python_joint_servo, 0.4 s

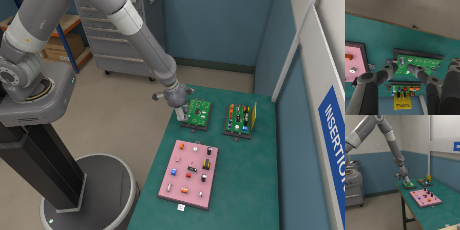R joints 9 40 13 116 -40 10 -45, 623 26 73, 31 5 -95, 18 98 11, 23, tips 0 -24 176, 30 122 160, 0 22 178, -30 122 160. Torso joints 814. Camera 539 -675 811, 2 69 -73, 100 -8 -4
arm.servo_j([0.160, 0.695, 0.221, 2.021, -0.702, 0.175, -0.790])
arm.gripper.move(0.023)
arm.move_thumb(0.000, -0.024, 0.176)
arm.move_index(0.030, 0.122, 0.160)
arm.move_middle(0.000, 0.022, 0.178)
arm.move_ring(-0.030, 0.122, 0.160)
torso.move(0.814)

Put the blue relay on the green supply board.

arm.servo_j([-0.023, 0.666, 0.032, 2.014, -0.564, 0.236, -0.507])
arm.move_thumb(0.000, -0.025, 0.176)
arm.move_index(0.030, 0.126, 0.156)
arm.move_ring(-0.030, 0.126, 0.156)
